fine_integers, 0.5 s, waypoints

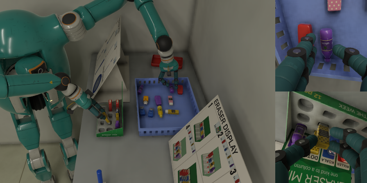R 346 240 67, 21 55 -81, -97 4 -23, 16, tips 0 -14 145, 12 21 146, -12 17 146. L 271 640 51, 13 22 -97, -52 -82 -26, 24, tips 0 26 142, 12 -17 157, -12 -14 157. Base. Camera 1104 35 862, -68 34 -65, 43 90 2
34600,23971,6739,-18185,17727,3272,1556,0,-1369,14488,1152,2099,14650,-1152,1696,14583,27109,63979,5135,-27740,8040,-1003,2398,0,2568,14247,1151,-1653,15714,-1152,-1427,15679,0,0,0

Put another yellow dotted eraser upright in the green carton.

35203,24876,6711,-19595,19241,2265,60,0,-750,14290,1151,2033,14665,-1151,955,14312,27085,64028,2919,-27700,8150,-1028,2410,0,2585,14250,1152,-1550,15712,-1151,-1798,15719,6,-3,1
